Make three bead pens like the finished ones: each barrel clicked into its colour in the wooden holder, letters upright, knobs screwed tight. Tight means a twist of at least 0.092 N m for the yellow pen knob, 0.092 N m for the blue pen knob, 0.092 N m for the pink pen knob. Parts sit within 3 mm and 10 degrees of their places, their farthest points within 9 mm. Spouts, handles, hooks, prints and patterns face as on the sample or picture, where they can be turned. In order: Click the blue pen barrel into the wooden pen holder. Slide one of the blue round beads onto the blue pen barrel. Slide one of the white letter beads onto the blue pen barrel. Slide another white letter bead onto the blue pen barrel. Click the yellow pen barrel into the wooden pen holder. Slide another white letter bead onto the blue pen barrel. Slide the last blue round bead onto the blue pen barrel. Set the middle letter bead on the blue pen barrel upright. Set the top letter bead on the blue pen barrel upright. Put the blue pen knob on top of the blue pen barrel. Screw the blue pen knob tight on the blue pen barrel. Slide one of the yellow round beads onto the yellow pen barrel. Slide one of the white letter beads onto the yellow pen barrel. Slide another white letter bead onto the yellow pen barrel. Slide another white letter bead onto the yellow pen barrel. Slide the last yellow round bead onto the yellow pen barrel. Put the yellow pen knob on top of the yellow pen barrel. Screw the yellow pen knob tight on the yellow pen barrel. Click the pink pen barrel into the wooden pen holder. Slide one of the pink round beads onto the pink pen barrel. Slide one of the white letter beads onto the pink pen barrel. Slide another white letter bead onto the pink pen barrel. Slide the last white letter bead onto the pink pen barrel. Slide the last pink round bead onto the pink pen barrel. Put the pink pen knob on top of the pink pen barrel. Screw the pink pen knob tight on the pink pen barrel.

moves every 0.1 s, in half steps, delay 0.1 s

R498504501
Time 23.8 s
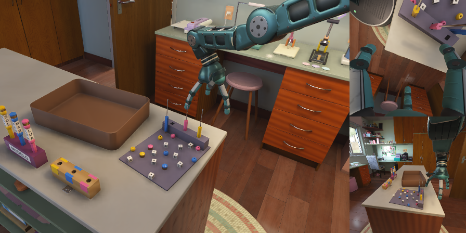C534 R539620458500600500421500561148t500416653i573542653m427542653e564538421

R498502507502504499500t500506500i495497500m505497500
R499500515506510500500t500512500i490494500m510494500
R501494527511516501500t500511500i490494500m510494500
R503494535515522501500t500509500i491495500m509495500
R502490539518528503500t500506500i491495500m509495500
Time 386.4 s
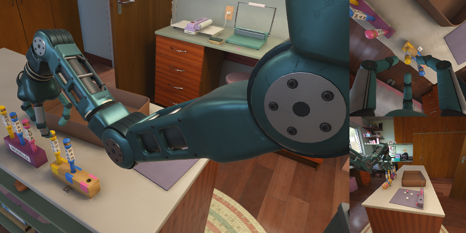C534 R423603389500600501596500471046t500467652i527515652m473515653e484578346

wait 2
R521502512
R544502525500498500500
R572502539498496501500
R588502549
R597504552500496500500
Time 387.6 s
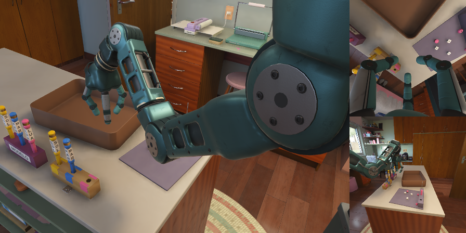C534 R462604410500600500597500476047t500467652i527515652m473515653e506584358

R597504552
R597502552499496498500
R597502552
R600502553500496500500
R600502553500496500500
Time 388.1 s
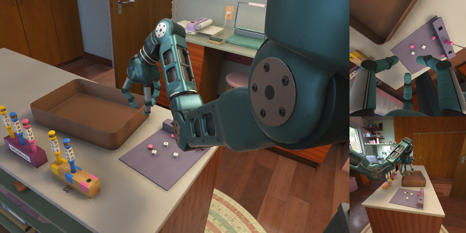C534 R486604422500600500598500479047t500467652i527515652m473515653e517583364

R597502552
R597502552500496500500
R595504551
R582502545502496499500
R564502534
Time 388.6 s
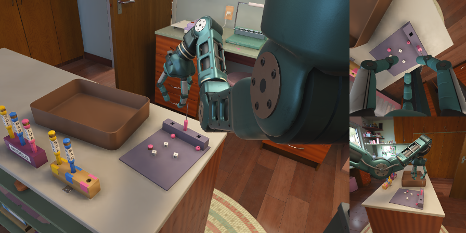C534 R513604436499600500598501482047t500467652i527515652m473515653e533575373

R539502521
R518502511499500498500
R506500504
hold
hold
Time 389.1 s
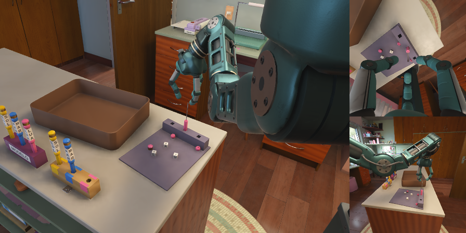C534 R519604439500600500599500483047t500467652i527515652m473515653e536572375

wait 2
R500506500500508500500
R500510500500516500500
R500514500500526500500
R500516500500534500500
R499518498500536500500
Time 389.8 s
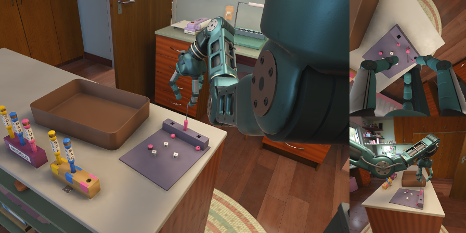C534 R519605440500600500596500472047t500467652i527515652m473515653e536574374

R500518500500538500500
R500518500500538500500
R500518500502538499500
R502520499502538499500
R500518500500538500500
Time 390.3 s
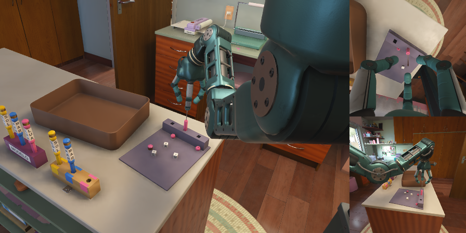C534 R519610439500600500581500442047t500467652i527515652m473515653e534580369

R500518500500536500500
R500518500500536500500
R500520500500538500500
R500522500502536499500
R500546500502522499500
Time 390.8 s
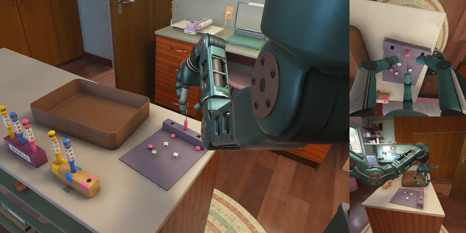C534 R519614440500600500556500417047t500467652i527515652m473515653e532584365

R499570498500508500500
R499572498
R500558500
R500538500
R500522500
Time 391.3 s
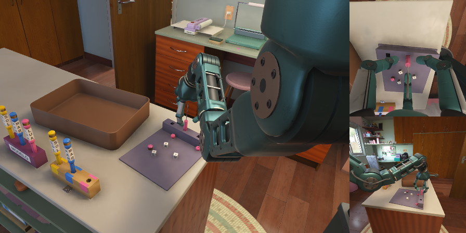C534 R519628439500600500548500412047t500467652i527515652m473515653e532589360

hold
R500504500
hold
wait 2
Rt500504500i496498500m505497500
hold
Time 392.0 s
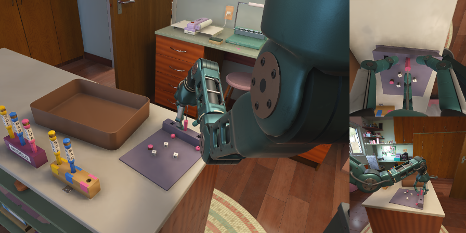C534 R519631439500600500548500412046t500468652i527515652m473515653e532589360

Rt500504500i496498500m505497500
Rt500504500i496498500m505497499
Rt500504500i496498500m505497500
Rt500504500i496498500m505497500
Rt500504500i496498500m504498500
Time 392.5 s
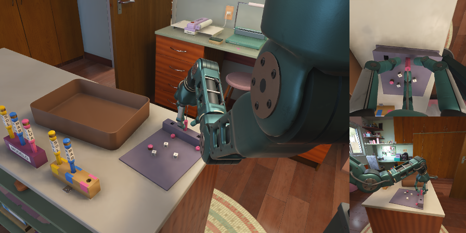C534 R519631439500600500548500412031t500475652i521512652m481511653e532589360

Rt500504500i496498500m505497500
Rt500504500i496498500m505497500
Rt500504500i496498500
Rt500504500i496498500m505497500
Rt500504500i496498500m505497500
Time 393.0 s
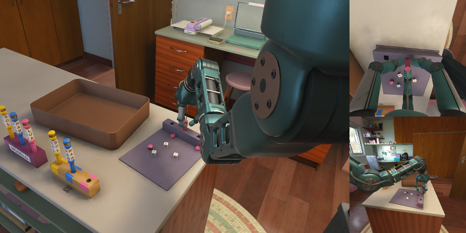C534 R519631439500600500548500412018t500481652i515509652m488507653e532589360

Rt500504500i496498500m505497500
Rt500504500i496497500m501500499
Rt500504500i499500500m500500499
Rt500501499i497498498m505497497
Rt500503498i493496496m510494496
Rt500502498m509495496
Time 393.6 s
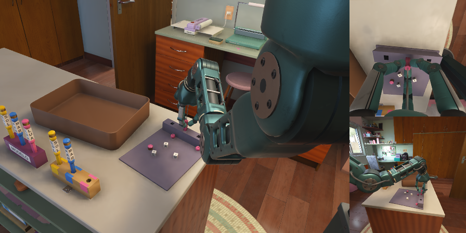C534 R519631439500600500548500412011t500485653i513507653m489506653e532589360

R501498502i495497498m507496497
R501492502t500503499
R501486502i495497497
R500480500i494497497
R500476500t500504498
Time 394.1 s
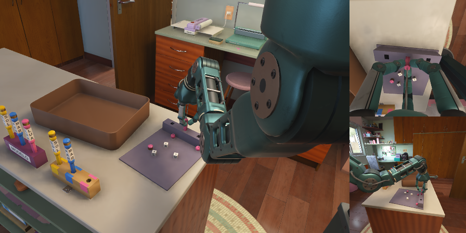C534 R519629439500600500548500412010t500485652i512507653m491505653e532589360

R500478500i493496497m508496496
R500484500t500505498i493496496
R500492500
Rt500504498m507496496
Rt500503499i495497498m506497497
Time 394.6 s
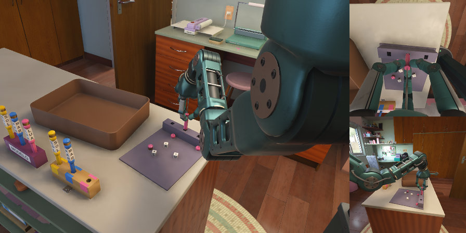C534 R519624440500600500548500412009t500485652i512507652m491505653e532588361

hold
hold
hold
hold
R497488499t500506497i491495495m509494495
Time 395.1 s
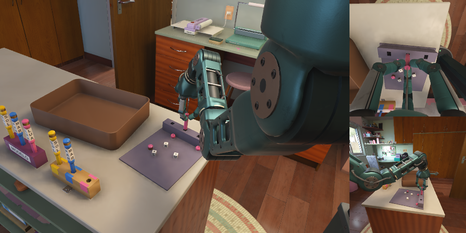C534 R519624440500600500548500412009t500485652i512507653m491505653e532588361

R491474492500498500500t500510495i486492492m514492492
R473468475500488500500m514492491
R454470456500478500500
R436474439500470500500i487492492
R426476428499466498500t500511495i485491491m515491491
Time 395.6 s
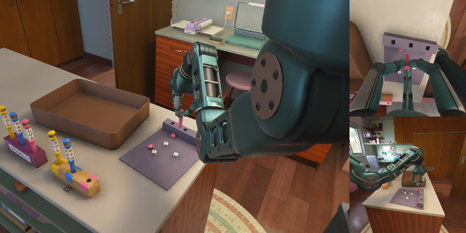C534 R512617433500600500557501418008t500486652i511507652m492505653e530589360

R420478423499464498500t500512493i483490489m517490489
R418482424498462501500t500514493i481489488m518489488
R417486422498462501500
R420486423498462501500
R417490422498462501500t500511494i484490490m515491490
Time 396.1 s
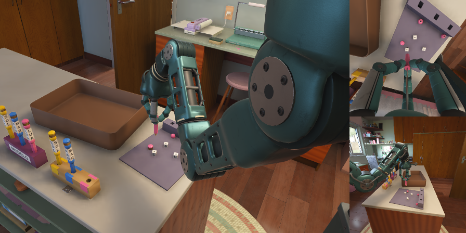C534 R491611413500600501581500441007t500486652i511506652m492504652e521593352

R418492424498462501500t500513494i483489489m517490489
R417494422498462501500t500511494i484490490m515491490
R417496422498462501500t500513493i483489488m517490488
R418502424498462501500t500509495i487492492m512493492
R418506424500462500500i487492492
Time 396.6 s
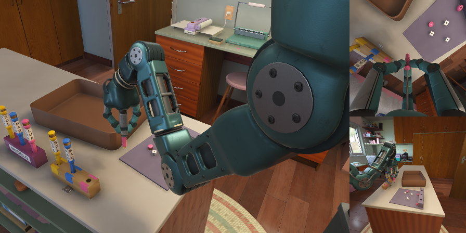C534 R469609393500600500596500473007t500486651i511506652m492504652e512595346

R420516423500462500500i487492492
R423524426498464501500i487492492
R439536442499472503500t500510495i486491491m513492492
R458542461499480503500i487492492m512492493
R480536479t500511495i486491491m514491492
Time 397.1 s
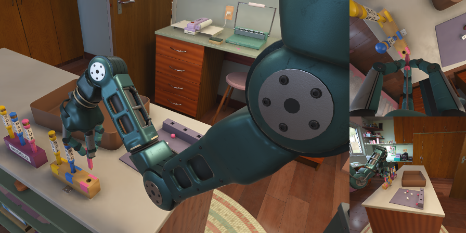C534 R450615375500600500600500503007t500486651i511506652m492504652e504596338

R494522494t500510495i487492492m512492492
R500510500500500500500i487491492
Ri487491492m512492492
R500502500i487491492
Ri487491492m512492493
Ri487491492m512492493
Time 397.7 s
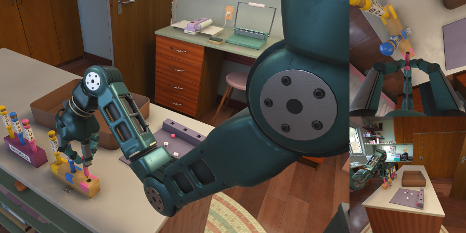C534 R448619374500600500600500506007t500486651i511506652m492504653e505598335

Ri487491492m512492493
Ri488491492m512492492
Ri488491492m512492492
R500504500500498500500i487491492m513492492
R502510499500494500500i487490491m513492492
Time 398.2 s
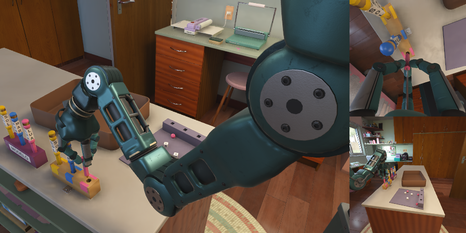C534 R448619374500600500600500506007t500486651i511506652m492504653e505598335

R502518499500490500500i487490491m513492492
R502522499500486500500i487490491m513492492
R501522497500486500500i487490492m513492492
R502520499500490500500i487490492m513492492
R502518499i487490491m513492492
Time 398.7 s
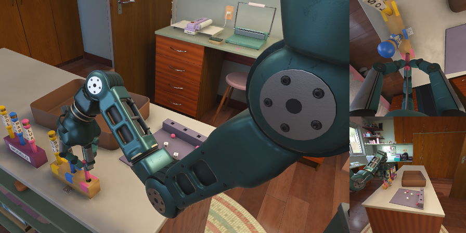C534 R449622373500600500599500515007t500486651i511506652m492504653e506598335

R500516500i487490491m513492492
R500516500i487490491m513492492
Ri487490491m513491492
Ri487490492m512491492
R500506500t500512494i485489490m514490490
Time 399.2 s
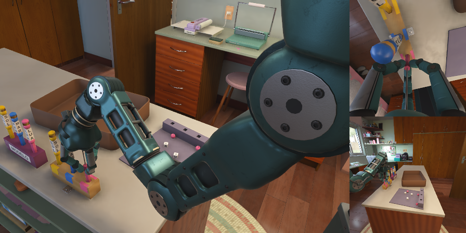C534 R449626373500600500599500517007t500486651i511506652m492504653e507599334

Rt500514493i483488489m516489489
R500508500t500518490i478485484m521486484
R500516500t500523486i472482477m527483478
R500526500i472481477m528483477
R502534499t500523486i472481477m527483478
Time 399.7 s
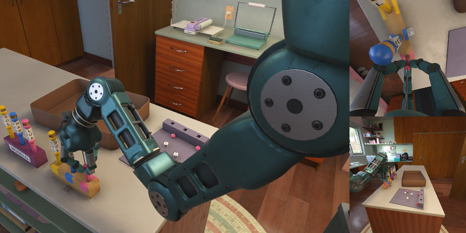C534 R449627373500600500599500517006t500486651i510506651m493504652e507599334

R500534500i472481477m527483478
R500536500i472481477m527483478
R500540500m529483475
R498544501
R498534501
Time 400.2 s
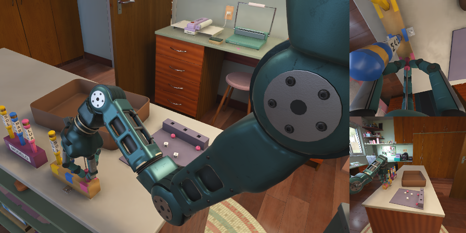C534 R449632373500600500599500517006t500487651i510506651m493504652e508600332

R500526500
hold
hold
R498514501
R498504501
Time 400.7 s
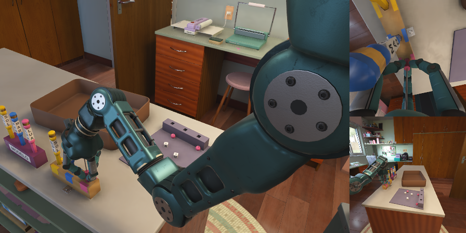C534 R449632373499600501599501517005t500486651i510506651m494504651e509600332

R498500501
R498498501
hold
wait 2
Rt500489499i505503499m495503499
Rt500492497i507504500m493504500
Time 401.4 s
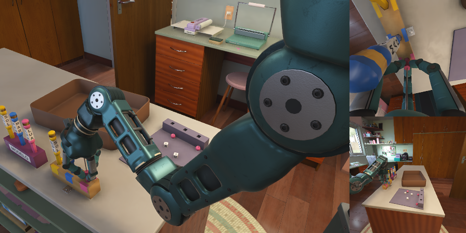C534 R449632373501600500599499517007t500485651i511506651m493504652e508600332

Rt500492497i510506502
Rt500494500i513508504m493504499
Rt500498503i514508504m492505501
Ri513508502m494503501
Rt500501503i513507502
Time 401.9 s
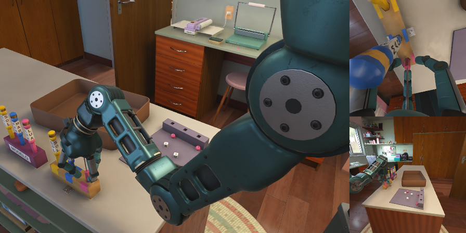C534 R449631373500600500599500517033t500476650i527515655m483510651e508600332

Ri512507501
Ri512507500m500500501
Ri511506499
Ri511506498
Ri511506498
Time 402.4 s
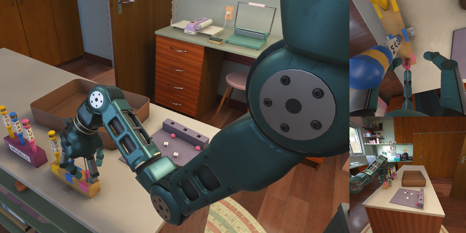C534 R449631373500600500599500517049t500477652i546526655m481511653e508600332

R500498500i504502499
R500476500i504502499
R500450500i504502499
R500420500
R500402500i504502499
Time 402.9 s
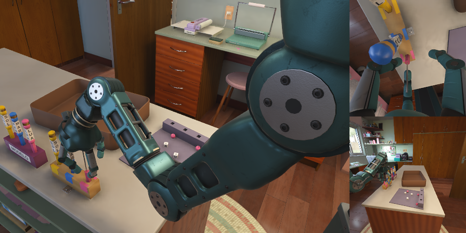C534 R449624373500600500599500517054t500477652i553531653m481511653e507599334

R498404501
R501422502
R510450511499502498500
R523474526499506498500
R544498551499512498500
